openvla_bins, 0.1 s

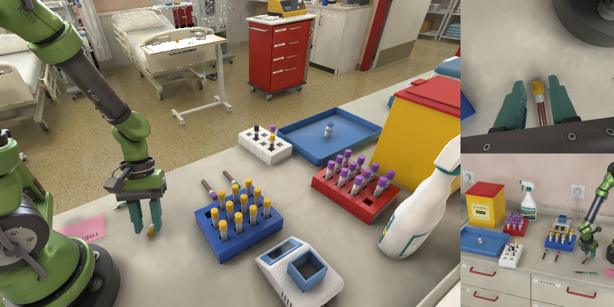R -185 162 538, 7 97 24, -100 8 -3, 32. Camera 477, -5 -79 -61

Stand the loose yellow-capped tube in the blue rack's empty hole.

129 131 129 128 128 128 87
